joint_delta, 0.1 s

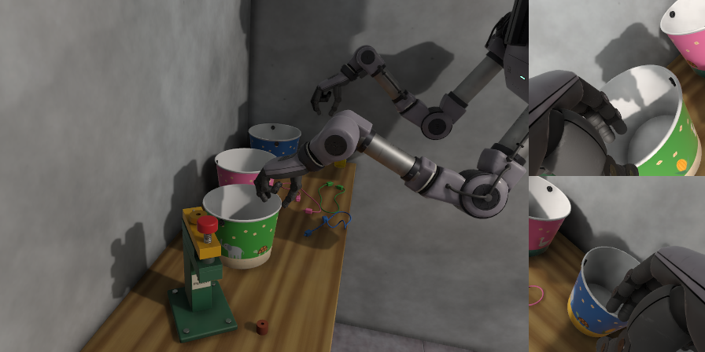R joints 25 -1 108 9 -94 -6, 576 -230 236, 5 7 -100, 98 19 6, 26, tips 15 27 124, 22 67 125, 5 67 125, -11 40 66, -27 38 59. L joints 23 18 94 26 -71 -10, 616 355 177, 15 -3 -99, -97 20 -16, 32, tips 15 -24 124, 23 -70 125, 5 -70 125, -11 -40 66, -27 -38 59. Torso joints 536. Base. Camera 448 1215 627, 20 -89 -41, -97 -24 4

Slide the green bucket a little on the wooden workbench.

R500500500499500500499t500500500i500500500m500501499r500500500l500500500 L498499499498503499499t500500500i500500500r500500500l500500500
